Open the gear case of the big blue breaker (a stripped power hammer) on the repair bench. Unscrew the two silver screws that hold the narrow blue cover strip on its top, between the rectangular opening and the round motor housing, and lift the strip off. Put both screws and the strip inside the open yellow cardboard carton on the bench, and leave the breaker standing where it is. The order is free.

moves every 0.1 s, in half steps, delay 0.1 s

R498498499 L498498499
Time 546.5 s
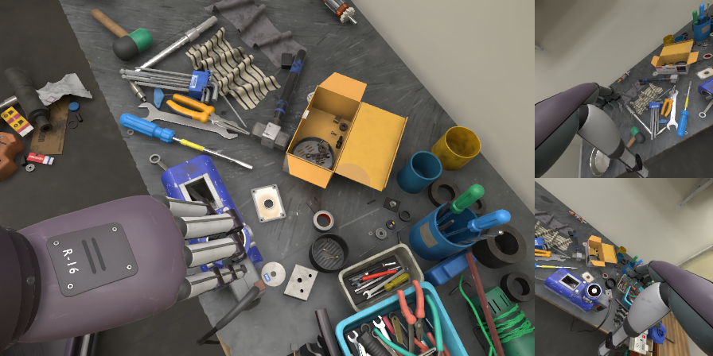C565 R479587266500600500587500548114t515476637i521609641m504609641r487610636l472611618e379557208 L428589371500600500413500451114t515524637i521391641m504391640r487390636l472389618e317557338

Rm500498500
Ri498500500m500476498r500488501l500497502
Ri496500500m501443479r501451491l498472508
Ri495500500m502435452r502430464l501433494
Ri496500500m502457447r503443438l505426459
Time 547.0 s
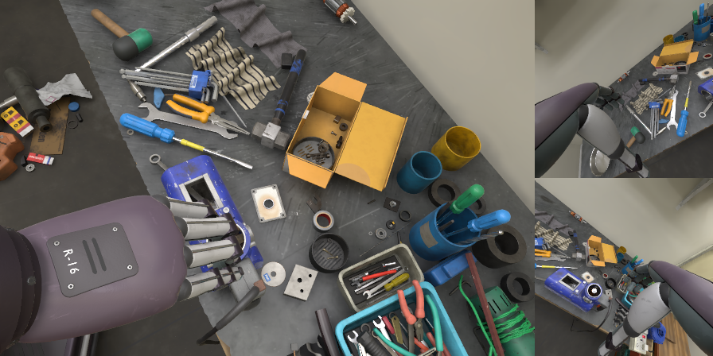C565 R479587266500600500587500548103t515476637i519609641m504578635r488589636l471602622e380557208 L428589371500600500413500451114t515524637i521391641m504391640r487390636l472389618e317557338

Rm502484465r502474453l506458441
Rl504490457
Rm500499495r501499492l502501484
R497498501t500501500i500499500m500500498r500500493l501501494
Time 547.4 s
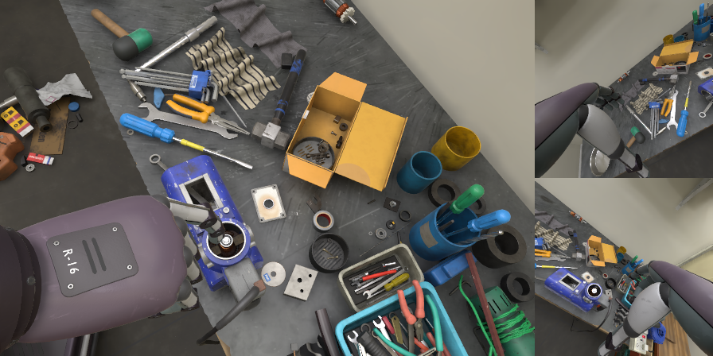C565 R479587266500600500587500548082t515475637i515609641m507535582r491532577l477531569e380557208 L428589371500600500413500451114t515524637i521391641m504391640r487390636l472389618e317557338

R501514522501500498500t500511502i500488500
R507536555502498497500t500514502i500488500
R513560589503498495500t500515502i500488500l500500499
R516572607504496493500i500488500
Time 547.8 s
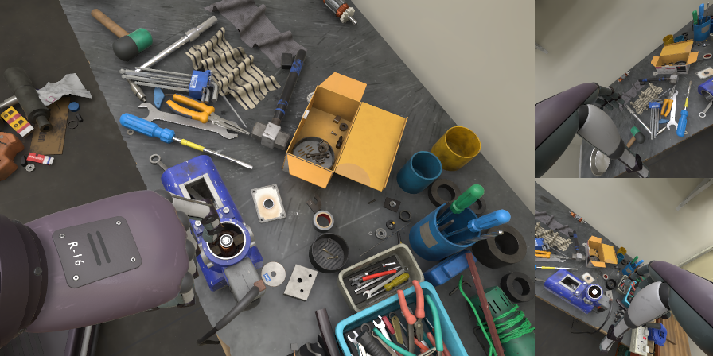C565 R479588269500600500587499548068t515484639i515599641m507535580r491532570l478532563e380557209 L428589371500600500413500451114t515524637i521391641m504391640r487390636l472389618e317557338

R517574612504496493500i500488499
R517576612504496493500i500495500
R517576612504496493500t500504498i500497499
R517576612505498491500t500500499i500497499
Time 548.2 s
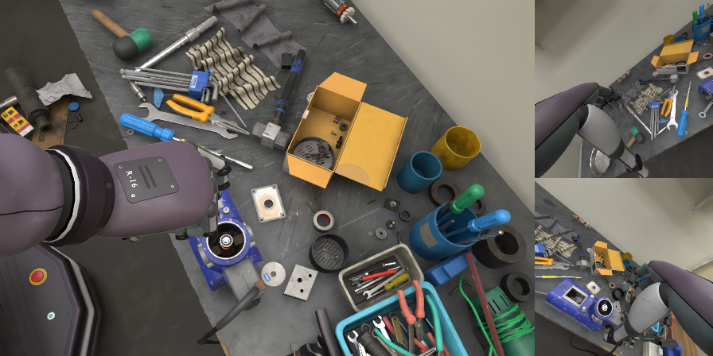C565 R483600286504600502586496550052t515493640i515586640m507535580r491532570l478532563e386558214 L428589371500600500413500451114t515524637i521391641m504391640r487390636l472389618e317557338

R517576612505496491500t500509501i501486497m500500498r500501498l500500498
R517576612505496491500t500503500i500500499m500500499r501500500l501500500
R517576612504496493500t500505500i500498500l501500500
R517576612505498491500t500513500i500490499m500500497r500500498l500501498
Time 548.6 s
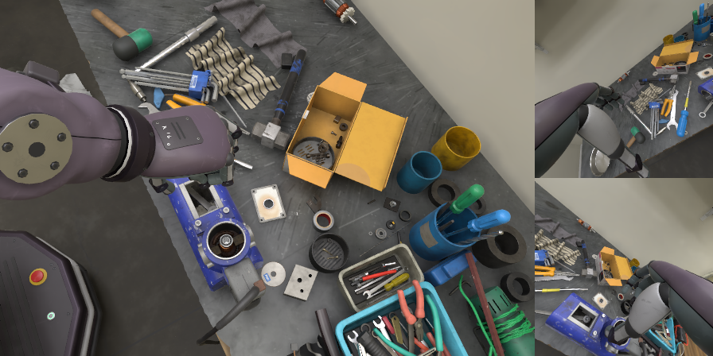C565 R486614307508600505585491552043t515500640i515580638m507535579r491532569l478532562e394561226 L428589371500600500413500451114t515524637i521391641m504391640r487390636l472389618e317557338

R517576612507498492500t500500499i500502501m500500501r500500501l499500500
R517576612507496492500t499496499i500508501
R518574611506496494500r500500502
R518572608504496493500t500497499l500500501
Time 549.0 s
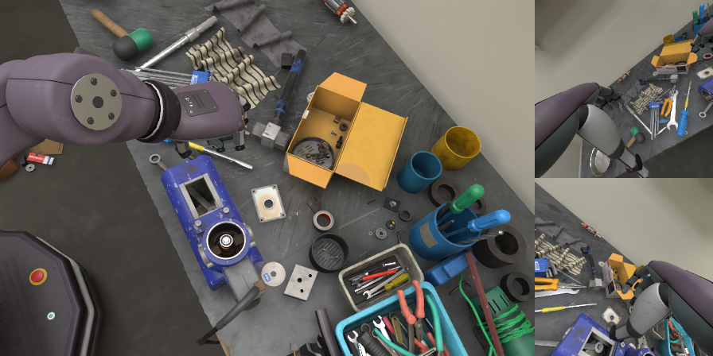C565 R490626325511599507584487553042t515501639i515583639m507535580r492532570l478532562e400566238 L428589371500600500413500451114t515524637i521391641m504391640r487390636l472389618e317557338

R517568605t500499499
R516566600503498495500
R514564594t500499500
R515560588
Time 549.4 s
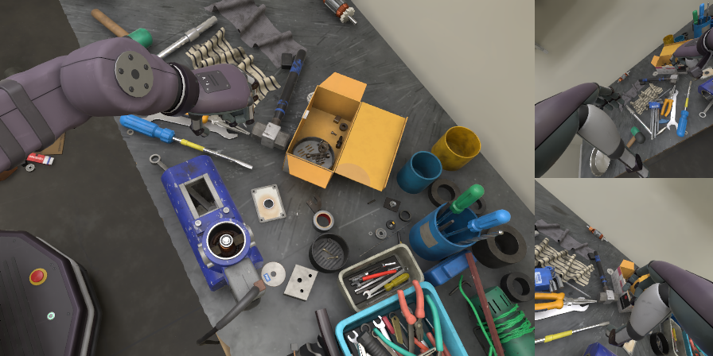C565 R492636340513599509583484554045t515500638i515584639m507535580r491532570l478532563e404572249 L428589371500600500413500451114t515524637i521391641m504391640r487390636l472389618e317557338

R515556585502500497500
R514554583
R514556583
R514554583
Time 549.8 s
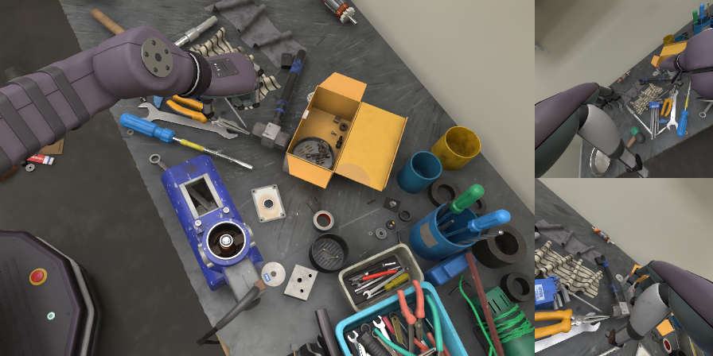C565 R495647356514599509582483554046t515499639i515584639m507535580r491532570l478532563e409584264 L428589372500600500413500451114t515524637i521391641m504391640r487390636l472389618e317557338

R514554583
R515554581
R511544564
R507528539
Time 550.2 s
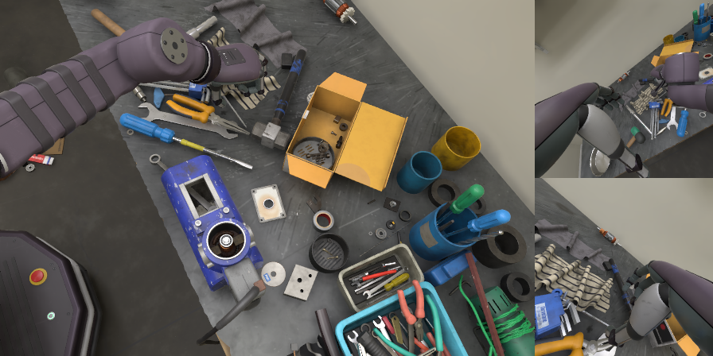C565 R498656369514599509582483554046t515499639i515584639m507535580r491532570l478532563e411599277 L428589372500600500413500451114t515524637i521391641m504391640r487390636l472389618e317557338

hold
hold
R498498499
hold
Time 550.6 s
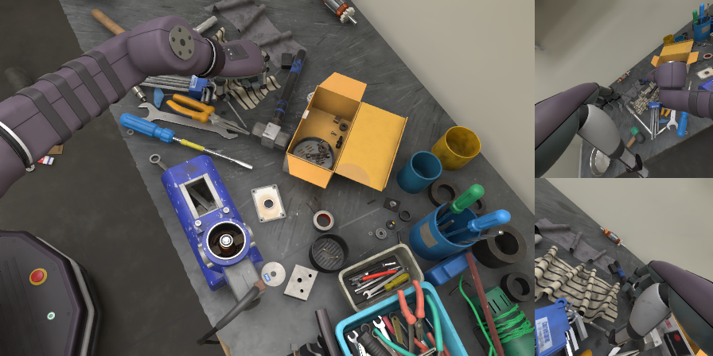C565 R499659373515598510582482554046t515499639i515584639m507535580r491532570l478532563e411602279 L428589372500600500413500451114t515524637i521391641m504391640r487390636l472389618e317557338

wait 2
R498496496
hold
R498494496
hold
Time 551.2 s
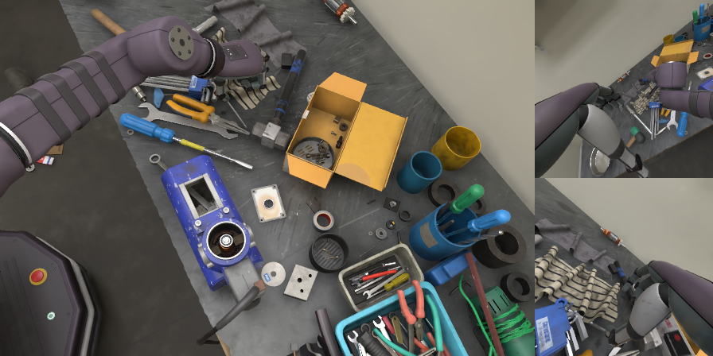C565 R498659373515598510582482554046t515499639i515584639m507535580r491532570l478532563e411602278 L428589372500600500413500451114t515524637i521391641m504391640r487390636l472389618e317557338

hold
hold
R498502496
R500518493
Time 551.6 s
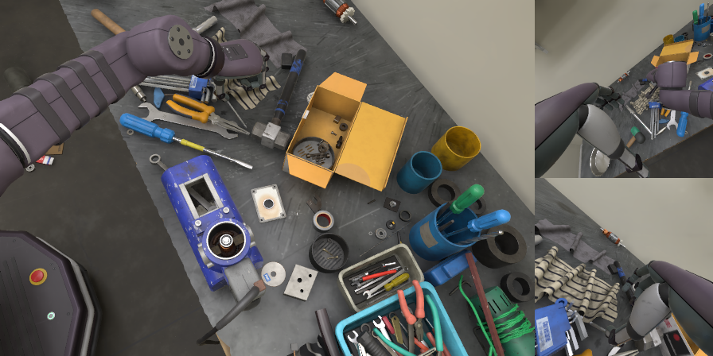C565 R498658373515598510582482554046t515499639i515584639m507535580r491532570l478532563e411601278 L428589372500600500413500451114t515524637i521391641m504391640r487390636l472389618e317557338

R502538489
R504548489
R503548490
R501536494
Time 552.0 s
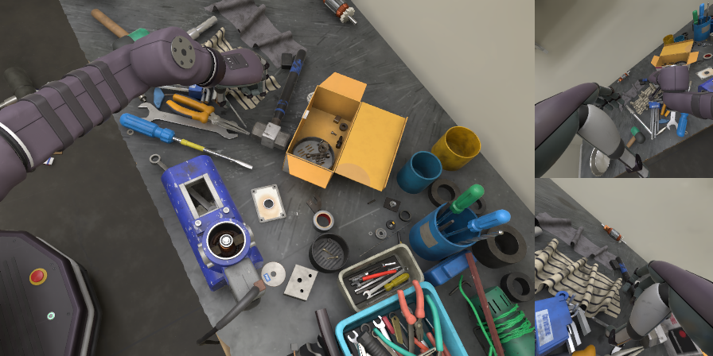C565 R499665371515598510582482554046t515499639i515584639m507535580r491532570l478532563e412602278 L428589372500600500413500451114t515524637i521391641m504391640r487390636l472389618e317557338

R499528495
hold
R499512497499500502500t497501500
hold
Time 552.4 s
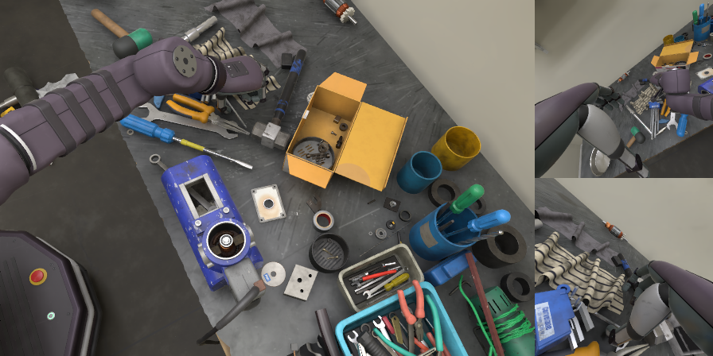C565 R499667371515598510582482554045t515500638i515584639m507535580r491532570l478532563e412602278 L428589371500600500413500451114t515524637i521391641m504391640r487390636l472389618e317557338

R501512498
Rt497499500
L498498499
R504508498
R508502502
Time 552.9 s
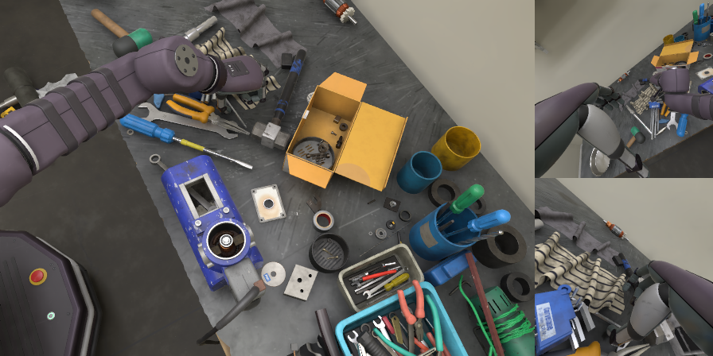C565 R499667371514599509582484554044t513500638i515584639m507535580r491532570l478532563e412603278 L428589372500600500413500451114t515524637i521391641m504391640r487390636l472389618e317557338

R511500504t498499500
R515500506
R518500506
R517500507
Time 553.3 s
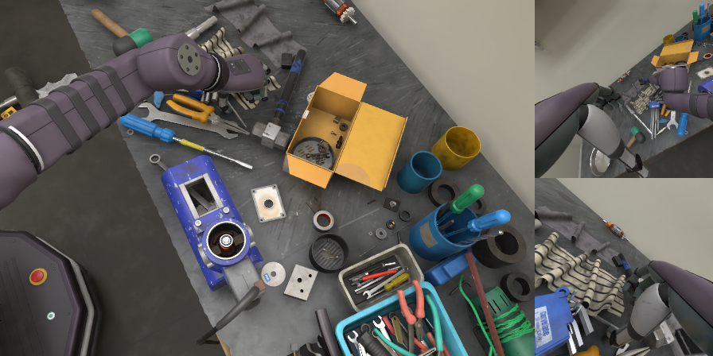C565 R500667372514599509582484554046t512498638i515584639m507535580r491532570l478532563e413607280 L428589372500600500413500451114t515524637i521391641m504391640r487390636l472389618e317557338

R511496504t503503500i500497498
R506486501t503508501i500493499m500500499r500500498l500500499
R499482497500500500500m500500497r500501497l500500498
R492484493499500502500t501506500i500495500m500500496r500501497l500500497
